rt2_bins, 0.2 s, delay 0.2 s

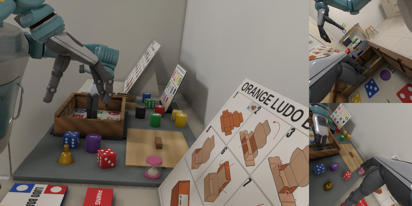R 455 -321 184, 0 0 -100, 94 34 0, 96, tips 15 -12 123, 21 106 124, 4 106 125. L 457 -58 46, -3 -11 -99, 5 99 -11, 2, tips 16 -39 124, 21 -57 127, 5 -56 125. Base. Camera 557 -915 347, 10 96 -26, 99 -8 10

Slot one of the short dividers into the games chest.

0 128 128 128 128 128 128 0 128 128 128 128 128 128 128 128 128 128 128 128 128 128 128 233 128 130 128 128 126 128 128 127 128 128 128 128
